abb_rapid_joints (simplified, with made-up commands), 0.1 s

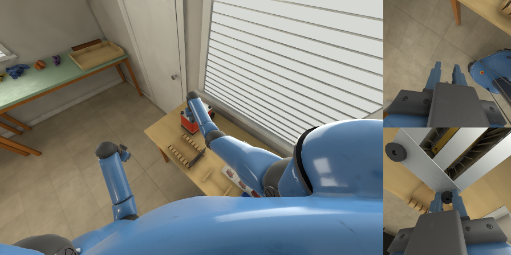R joints -3 38 55 0 -94 7, 651 -186 198, 0 0 -100, -6 -100 0, 24. L joints 8 0 117 0 -100 -48, 478 274 239, 29 4 -95, -60 -77 -22, 28. Torso joints 838. Base. Camera 98 -20 952, 54 -15 -83, -27 -96 0
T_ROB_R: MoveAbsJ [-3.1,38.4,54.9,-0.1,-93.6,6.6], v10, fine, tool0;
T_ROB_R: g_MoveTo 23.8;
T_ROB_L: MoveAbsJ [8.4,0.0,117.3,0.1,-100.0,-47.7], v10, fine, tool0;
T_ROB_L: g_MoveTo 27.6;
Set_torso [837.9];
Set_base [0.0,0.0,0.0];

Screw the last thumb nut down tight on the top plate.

T_ROB_R: MoveAbsJ [-3.1,38.7,54.5,0.0,-93.5,34.1], v20, fine, tool0;
T_ROB_R: g_MoveTo 0.3;
T_ROB_L: MoveAbsJ [8.4,0.1,117.2,0.1,-100.0,-47.8], v10, fine, tool0;
Set_base [0.0,-0.1,0.0];
